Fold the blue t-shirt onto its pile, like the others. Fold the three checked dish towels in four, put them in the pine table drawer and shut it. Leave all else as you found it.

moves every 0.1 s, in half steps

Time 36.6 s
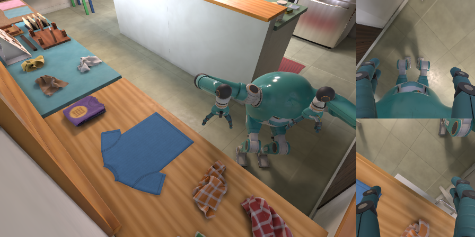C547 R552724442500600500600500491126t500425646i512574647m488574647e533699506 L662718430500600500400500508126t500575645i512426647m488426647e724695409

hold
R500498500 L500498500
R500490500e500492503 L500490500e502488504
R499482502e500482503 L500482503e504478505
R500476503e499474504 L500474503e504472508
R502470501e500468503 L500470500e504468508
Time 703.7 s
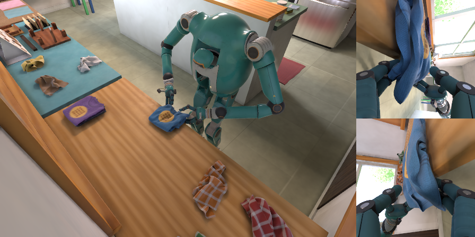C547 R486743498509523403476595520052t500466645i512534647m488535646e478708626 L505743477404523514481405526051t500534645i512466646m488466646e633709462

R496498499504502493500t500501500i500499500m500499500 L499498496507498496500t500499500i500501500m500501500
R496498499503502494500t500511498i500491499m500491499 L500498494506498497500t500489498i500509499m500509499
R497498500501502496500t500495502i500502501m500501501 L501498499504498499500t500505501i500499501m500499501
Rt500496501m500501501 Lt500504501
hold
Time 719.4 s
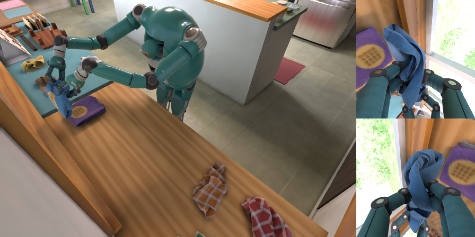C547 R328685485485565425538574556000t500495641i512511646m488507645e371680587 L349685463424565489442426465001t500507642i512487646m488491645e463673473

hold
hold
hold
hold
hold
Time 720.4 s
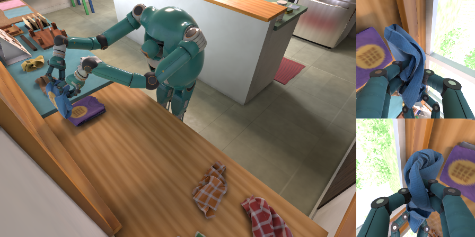C547 R328685485485565425538574556000t500495641i512511646m488507645e371680587 L349685463424565489442426465001t500507642i512487646m488491645e463673473

hold
hold
hold
hold
hold
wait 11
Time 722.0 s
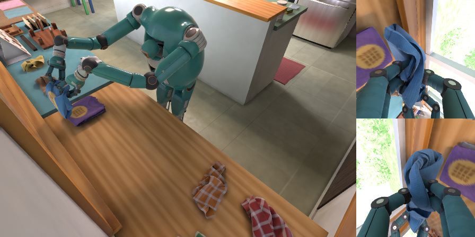C547 R328685485485565425538574556000t500495641i512511646m488507645e371680587 L349685463424565489442426465001t500507642i512487646m488491645e463673473

R498518503499500502500 L499518502499502502500e502516508
R497534505498498503500 L498534503498502503500
R500542507498498503500 L500542507496502502500
R502536508498498503500 L502536508496502502500
R505536511498498503500 L503536509496502502500
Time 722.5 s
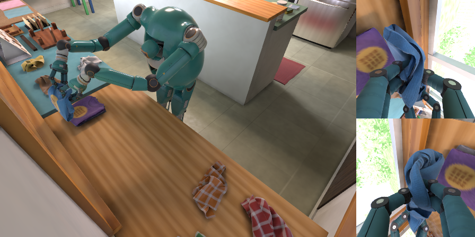C547 R328693486484563424535575555000t500495641i512511646m488507645e373685590 L349693464423563489443425468001t500507642i512487646m488491645e465678475

R505534511498498503500 L506534509498502503500
R505532511498498503500 L508530510498502503500
R508530510498498503500 L509528511496502502500
R511526515498494503500e515526517 L512526514496506502500
R516524519498492503500e512526521 L516526516496508502500
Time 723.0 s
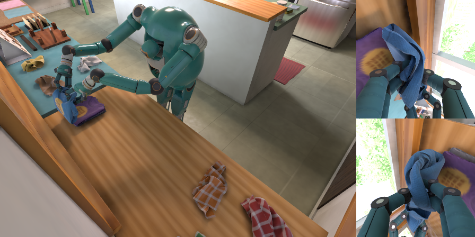C547 R330701489484561423532577555000t500495641i512511646m488507645e375691595 L351701467422561489444423471001t500507642i512487646m488491645e469685476

R520522521498490503500 L519522518496510502500
R521524522498490503500 L522524520496510502500
R520522524498490506500 L524522522496510502500
R521524522498488506500 L522524520494512501500i500523489
R521524522498488506500 L522524520493514503500
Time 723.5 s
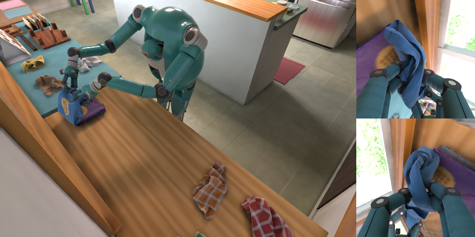C547 R336708495490559420522580556000t500495641i512511646m488507645e378697603 L357708472420559494443420481001t500507642i512487646m488491645e476692475

R521526522498488506500 L521526522493512503500
R521526522497488508500 L521526522493512503500
R520526521495488507500 L521526519495512504500
R518526523495488507500 L521528519495512504500i500523489
R517526521495488507500 L521528519494512505500
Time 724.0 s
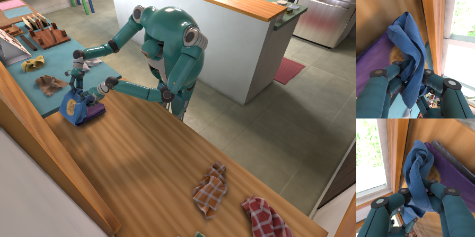C547 R341715501495556417511582556000t500495641i512511646m488507645e382701611 L363715478418557500443418492001t500507642i512487646m488491645e483698474

R518528520495488507500 L521528519494512505500
R518530520495488507500 L519530518494512505500
R518528520495488507500 L517528517494512505500
R516528519495488507500 L517530517494514505500t500478487
R515528517495486507500 L517526517492514504500
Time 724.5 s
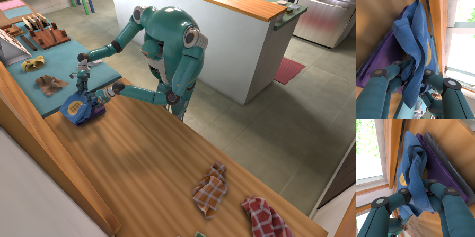C547 R346722506501553415501585553000t500495641i512511646m488507645e386705618 L367722483415553506447415502001t500507642i512488646m488491645e490702474

R515530517494486508500 L516528516492514504500
R513528516495486511500 L514528515491516506500
R512526514496486509500 L514526512491514506500
R509514508497490505500 L510516507495508504500
hold
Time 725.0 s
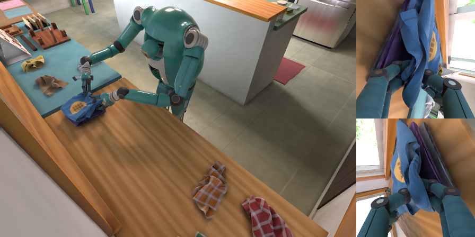C547 R350729510508549413487587548000t500495641i512511646m488507645e389707621 L371729487414550513452414516001t500507642i512488646m488492645e495703472

hold
L500500500
hold
Rt500518490i500481491m500484492 Lt500480489i500522490m500517492
R501498496t500513494i500485493m500488495 L497498501t500483491i500519491m500514493
R502496494t500511495i500487494m500490495 L493496503t500485492i500518492m500513494
R502496494t500506498i500490496m500494497 L493494503t500490495i500513494m500508496
R501496496t500496502i500498499m500502500 L496494502t500501500i500503498m500499500
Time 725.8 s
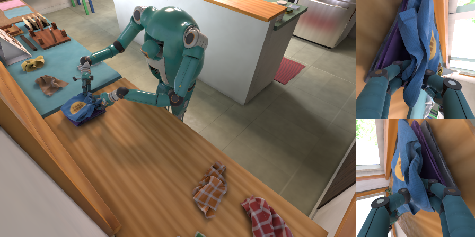C547 R350729509508549413487587548000t500495642i512512646m488508645e388707621 L370729488414550513452414516001t500508643i512488646m488492645e494703472

R501496496t500487503i500506500m500510501 Lt500510503i500495500m500491502
R501496498t500488503i500504500m500508501 L496496502t500510503
R501496498t500484502i500510500m500512501 L497496501t500514502i500491500m500487501
R501496498t500494501i500505501m500505501 L497496501t500507501i500495501m500494501
R501496498t500493500i500508500m500508500 L500496500t500507500i500493500m500493500
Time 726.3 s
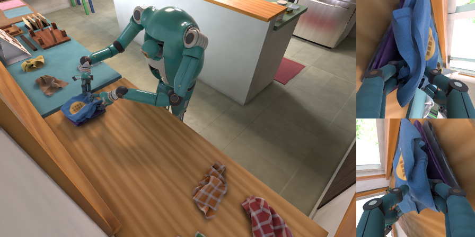C547 R350728509508549413487587548025t500478646i512520646m488519646e388707620 L370728488414550513452414516026t500522646i512480647m488479647e494702472

R500496500t500497500i500504500m500505500e503502495 L500496500t500503500i500496500
R500496500t500493500i500507500m500508500 L500496500t500506500i500493500m500493500
R499498502t500496500i500504500m500504500 Lt500503500i500497500m500497500
R497500508t500496500i500504500m500504500 L507498500t500504500i500496500m500496500
R497498515t500497500i500503500m500504500 L516498499i500497500m500496500
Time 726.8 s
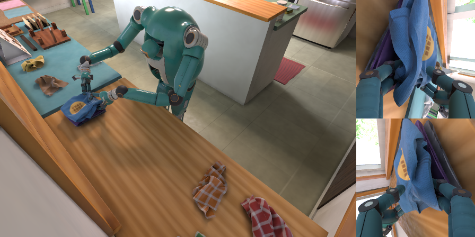C547 R350727509508549413487587548038t500472646i512527647m488526646e388707620 L370727488414550513452414516038t500528646i512473647m488474647e494702472

R497498525t500498500m500504500 L526498494m500497500
R495498535t500498500i500502500m500504500 L534500490t500502500m500498500
R494498540t500499500 L538498490i500499500
R490496539t500499500i500502500 L540498489i500499500m500498500
R488498535i500501500 L534496487
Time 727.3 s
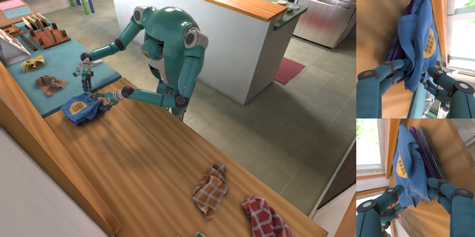C547 R349726518508549413487587548044t500469646i512530647m488531646e389706628 L379726486414550513452414516043t500531646i512470647m488470647e503704469

R488496528503500499500t500499500i500501500 L527496485501500498500t500501500i500499500
R486490520512504494500i500501500 L517490485505496489500i500499500m500499500
R486480512521508488500t500498500m500501500 L511482484509492480500t500502500i500498500m500499500
R484470509525510486500i500501500 L507470483513490475500m500499500
R481464506525512486500i500502500m500501500 L505464482514488473500m500499500
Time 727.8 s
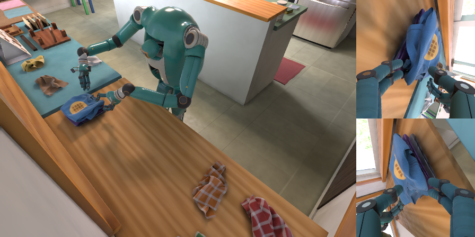C547 R345722524508559420496580559047t500467646i512531647m488531646e384700630 L384722481420559512441419508046t500533646i512469647m488469647e504700465

R481460504525512486500 L501458481514488473500m500499500
R482458502526510484500t500499500m500501500 L498458482514490473500t500501500i500499500m500498500
R485462497527510485500e461460465 L497462483512490472500
R487468494525512486500m500501500 L496468485513488475500i500499500
R489476492522518486500 L494474488512482479500
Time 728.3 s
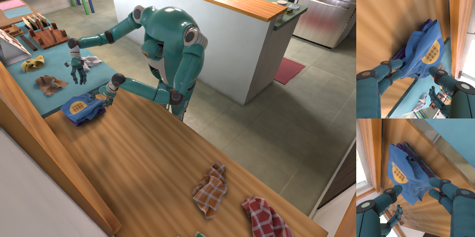C547 R340712524509575435514564576049t500466646i512532647m488532646e373689623 L385712477436575513423436491049t500534646i512468647m488467647e493689461

R490478490518524488500 L492478490510476482500
R491482489515528489500 L491482489509472484500
R491484489515528489500 L489484488509472484500
R488484486515526489500 L488484486509472484500
R489486485514526490500 L488484486510474485500
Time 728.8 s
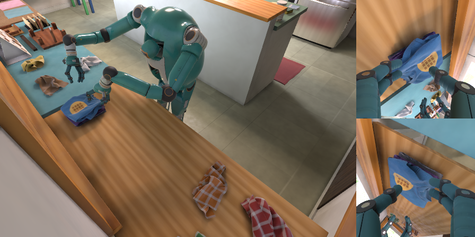C547 R337707521503584446539549578049t500466646i512533647m488533646e369683615 L382707473446584506420451466049t500534646i512467647m488467647e483683462

R488488482514526490500 L486486485511474484500
R488490482515526489500 L484488484509472484500
R487490481515528489500 L484490484509472484500
R485492480517528490500 L483492483510472485500
R484494477515526489500 L481494482510472485500
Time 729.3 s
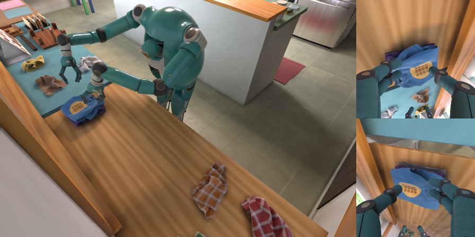C547 R333705517499591458563533570049t500466646i512533647m488533646e366677604 L378704469458591502426467441049t500534646i512467647m488467647e473676464

R486496478514524490500 L483496483507474486500
R492498487509516494500 L490498490504484491500
hold
L500500500500500500500
hold
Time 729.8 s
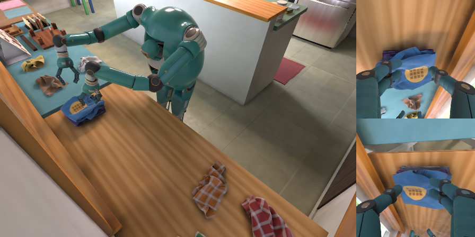C547 R331704514499593464573525564049t500466646i512533647m488533646e365673597 L376704467464593501432474431049t500534646i512467647m488467647e468671467

R504498501 L506500499500502500500m500501500
R531496497504494501500 L533496494499506497500
R561490493508488503500t500501500i500499500e506508492 L565492487497512493500t500499500i500501500
R576486489508484503500t500505499i500497499m500497500 L580488483497516491500m500501500
R577488490509484501500t500502500i500498500m500498500 L582488484498516492500
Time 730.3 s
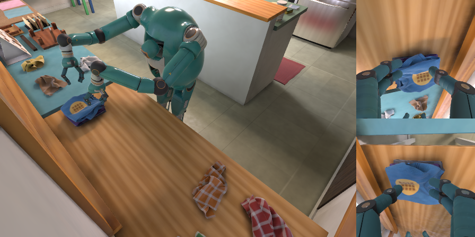C547 R342702513500595468567524570047t500468645i512532646m488532646e366675597 L388702464468595502426476437048t500533646i512468647m488468647e476673461

R577492490509484501500t500506499i500495500m500495500 L581490486500514490500t500495499i500504499m500504499e549512471
R575488491509484501500t500500501i500499500m500499500e499492484 L578490486498514489500t500498500i500502500m500502500e552500468
R575486491510484502500t500499500e491472489 L578488486497516491500t500494498i500505499m500504499e559478458
R575486491510484502500t500499500i500500501m500500501e489462488 L579488484498516492500t500499500i500501500m500501500e564470457
R576488492509484501500i500500501m500499500e493468483 L582490484500514490500e566466461
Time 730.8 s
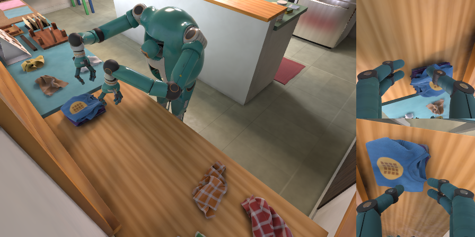C547 R363699510502597477556519581043t500470645i512529647m488530647e365670593 L410699461476597503416481449039t500528645i512472646m488471646e492671451

R577488490509484501500i500500501m500500501e495466479 L581490485498514489500m500499501e564466467
R577488490509484501500t500504499i500496499m500497499e493458475 L579488484497516491500t500497500i500502500m500502500e565460470
R571488493509486501500t500500501i500498499m500499500e497464473 L574490485499514492500t500500501i500499500m500499500e562466475
R544494496t500500501 L547494491500508493500t500501500i500500501m500501500e538480487
R514498498501496498500i500501500
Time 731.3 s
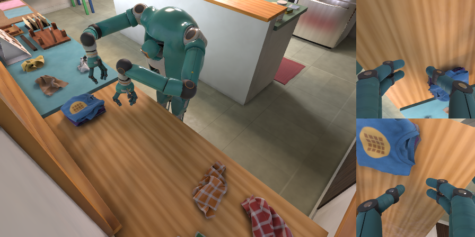C547 R381697509502599484545513588040t500471646i512527646m488528647e364662587 L429697457484599504410486460040t500528646i512471646m488471646e508663444

L499500502501502498500
Li500501500
R500498500500500500500
hold
R500500500
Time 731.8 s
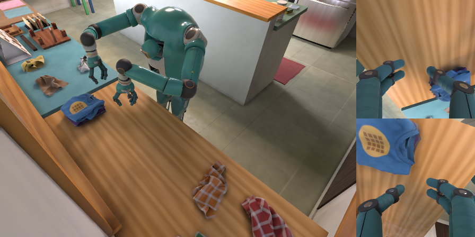C547 R381696509503599484545513589040t500471646i512528646m488528647e364662587 L429697458484599504409487460040t500529645i512472647m488472646e508662444

L498500499 B500501500
B500502500
B499504500
B499506500
B499508500
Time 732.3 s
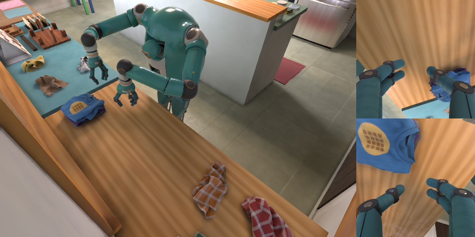C547 R382697507503599484545513588040t500471646i512528646m488528647e366662586 L431697456484599504409487460040t500529645i512472647m488472646e509662443

B499510500
B498512500
B498514500
B498516500
B498518500
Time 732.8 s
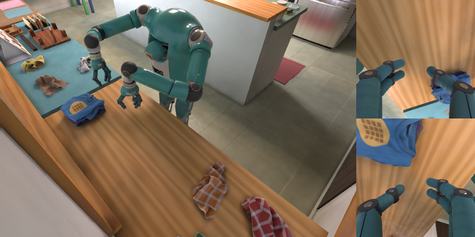C547 R388697503503599484545513589040t500471646i512528646m488528647e371662582 L437697451484599504409487460040t500529645i512472647m488472646e515662439

B498520500
B498522500
B497523500
B497525500
B496527500
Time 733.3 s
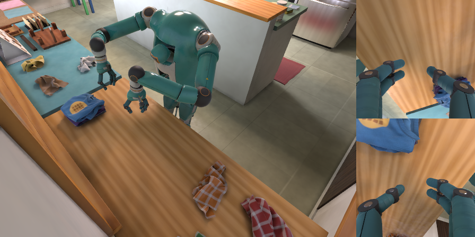C547 R398697494503599484545513589040t500471646i512528646m488528647e380662574 L446697443484599504409487460040t500529645i512472647m488472646e524662431

B496528500
B496529500
B497531500
B496533500
R501500498 B496534500
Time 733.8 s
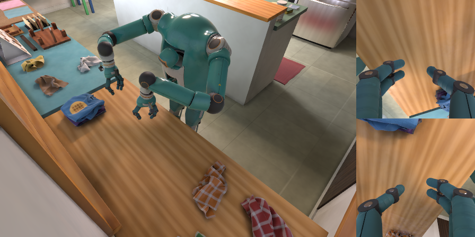C547 R411697483503599484545513589040t500471646i512528646m488528647e393662563 L459697432484599504409487460040t500529645i512472647m488472646e536662420

B496534501
B496535501
B495537500
B495538500
B495538500
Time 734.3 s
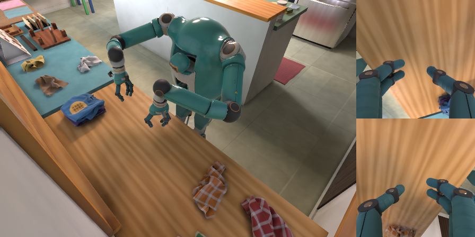C547 R425697472503599484545513589040t500471646i512528646m488528647e408662550 L473697421484599504409487460040t500529645i512472647m488472646e552662407

B495539500
B495539500
B495540500
B495540500
B495540500
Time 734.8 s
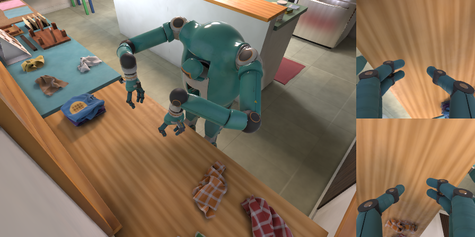C547 R443697456503599484545513589040t500471646i512528646m488528647e425662536 L492697405484599504409487460040t500529645i512472647m488472646e569662394

B495541500
B495541500
B495541500
B495540500
B495540500
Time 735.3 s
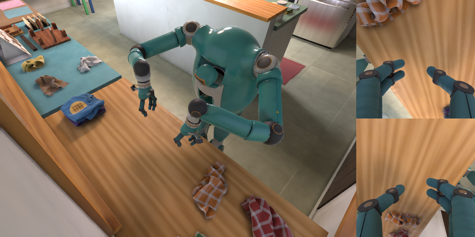C547 R460697442503599484545513589040t500471646i512528646m488528647e442662522 L509697391484599504409487460040t500529645i512472647m488472646e586662379

B495540500
B495539500
B496538501
B496538501
B495537500
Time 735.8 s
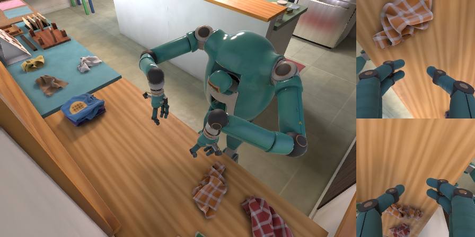C547 R477697428503599484544513589040t500471646i512528646m488528647e458662508 L525697377484599504409487460040t500529645i512472647m488472646e602662365

B495536500
B496535500
B496534500
B496533500
B496532500
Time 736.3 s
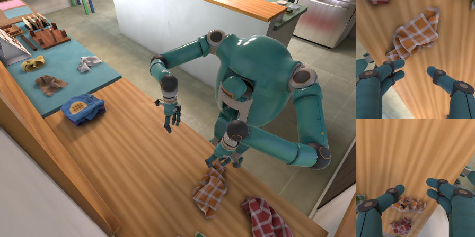C547 R491697416503599484544513589040t500471646i512528646m488528647e473662496 L540697365484599504409487460040t500529645i512472647m488472646e617662353

B496530500
B496529500
B497527500
B497525500
B497524500
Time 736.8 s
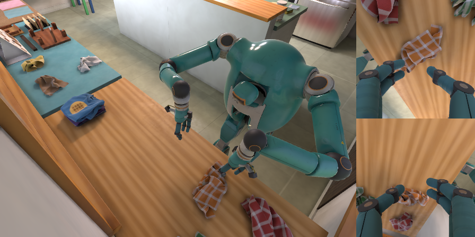C547 R503697406503599484544513589040t500471646i512528646m488528647e485662486 L551697355484599504409487460040t500529645i512472647m488472646e629662343

B497523500
B498521500
B498519500
B498517500
B498515500
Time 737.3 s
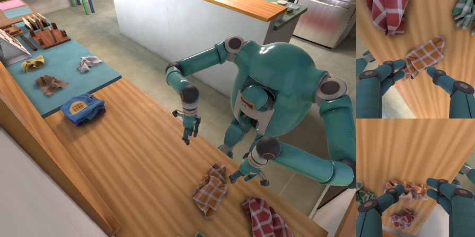C547 R511697399503599484544513589040t500471646i512528646m488528647e493662478 L559697348484599504409487460040t500529645i512472647m488472646e637662336

B498513500
B498511500
B499509500
B499507500
B500505500
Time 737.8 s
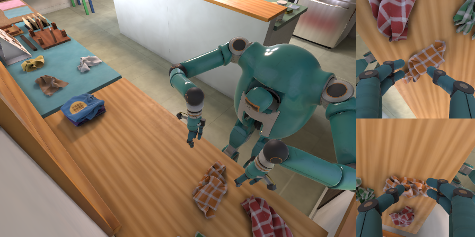C547 R515697396503599484544513589040t500471646i512528646m488528647e498662475 L563697345484599504409487460040t500529645i512472647m488472646e642662332

hold
hold
hold
hold
hold
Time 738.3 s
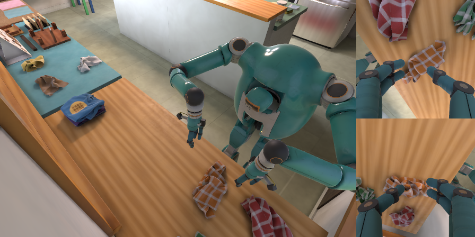C547 R515697396503599484544513589040t500471646i512528646m488528647e498662474 L563697345484599504409487460040t500529645i512472647m488472646e642662332

hold
E512507
E537522
E563538
E575546
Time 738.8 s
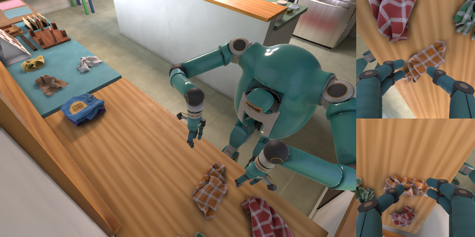C547 R515697396503599484544513589040t500471646i512528646m488528647e498662474 L563697345484599504409487460040t500529645i512472647m488472646e642662332

E565539
hold
hold
hold
hold
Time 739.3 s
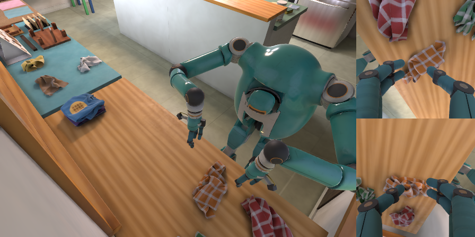C547 R515697396503599484544513589040t500471646i512528646m488528647e498662474 L563697345484599504409487460040t500529645i512472647m488472646e642662332

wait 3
B504501500
B515503501
B529506501
B538508501
B537508501
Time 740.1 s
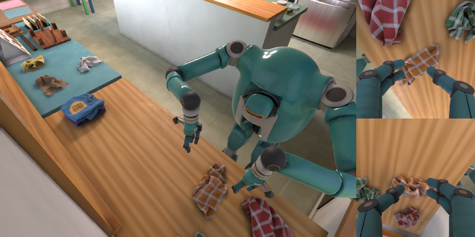C547 R509697387503599484544513589040t500471646i512528646m488528647e492662465 L558697336484599504409487460040t500529645i512472647m488472646e636662323

B526506501
B511502501
hold
hold
hold
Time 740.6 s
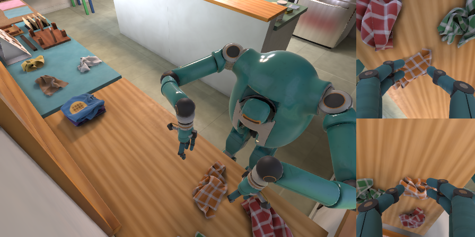C547 R505696381503599484544513589040t500471646i512528646m488528647e488662459 L554696331484599504409487460040t500529645i512472647m488472646e633662318

hold
hold
hold
R524498479502502499500t500501500i500499500m500498500 L507500471503488498500t500499500i500501499m500501500
R545502456506506498500i500500501m500499500e517488444 L509504440507476495500t500496500i500504499m500503500
